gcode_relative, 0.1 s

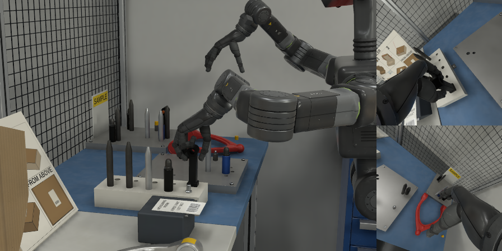R 453 -274 315, 0 0 -100, 100 -1 0, 96, tips 15 -12 123, 21 106 124, 4 106 125, -13 107 122, -28 104 102. L 463 188 138, 0 0 -100, -100 1 0, 27, tips 15 -25 124, 24 -66 126, 7 -68 125, -10 -41 66, -22 -39 60. Base. Camera 157 1599 562, 21 -95 -23, -98 -22 0

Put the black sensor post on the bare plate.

T2 G91 G1 X0.0 Y0.0 Z0.0 A0.0 B0.0 C0.0 S18.6
T2 M100 (thumb) 0.1 -1.7 0.0
T2 M100 (index) 0.0 2.7 0.0
T2 M100 (middle) 0.0 1.9 0.0
